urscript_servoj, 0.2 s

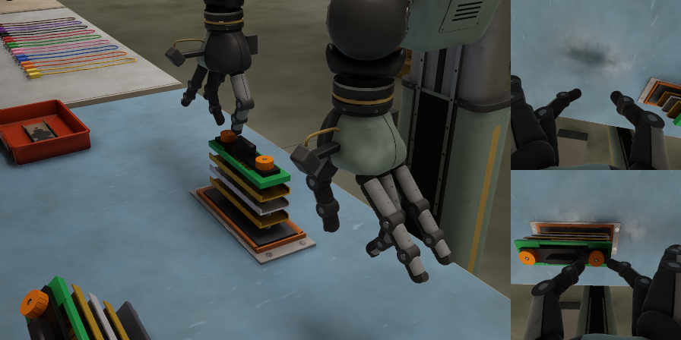R joints 126 5 -121 114 -51 22 -79, 427 9 156, 0 1 -100, 9 -100 -1, 33, tips 0 -26 145, 23 100 131, 0 24 147, -23 102 129. L joints 129 61 -133 115 -75 12 -122, 459 370 148, 0 0 -100, 16 -99 0, 44, tips 0 32 145, 23 -103 129, 0 -30 147, -23 -101 131. Torso joints 729. Base. Camera 813 776 488, -44 -78 -45, -87 50 -1
servoj([2.1912, 0.0890, -2.1204, 1.9811, -0.8844, 0.3788, -1.3719]) # right
rq_move(189) # right
set_thumb([0.000, -0.026, 0.145]) # right
set_index([0.023, 0.100, 0.131]) # right
set_middle([0.000, 0.024, 0.147]) # right
set_ring([-0.023, 0.102, 0.129]) # right
servoj([2.2463, 1.0696, -2.3292, 2.0112, -1.3089, 0.2098, -2.1265]) # left
rq_move(165) # left
set_thumb([0.000, 0.032, 0.145]) # left
set_index([0.023, -0.103, 0.129]) # left
set_middle([0.000, -0.030, 0.147]) # left
set_ring([-0.023, -0.101, 0.131]) # left
set_torso([0.729])
set_base([0.000, 0.000, 0.0000])

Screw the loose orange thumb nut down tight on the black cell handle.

servoj([2.2366, 0.0551, -2.1803, 1.9866, -0.8021, 0.3966, -1.8393]) # right
set_index([0.023, 0.104, 0.128]) # right
rq_move(164) # left
set_thumb([0.000, 0.032, 0.144]) # left
set_ring([-0.023, -0.103, 0.129]) # left
set_base([0.000, 0.000, 0.0001])
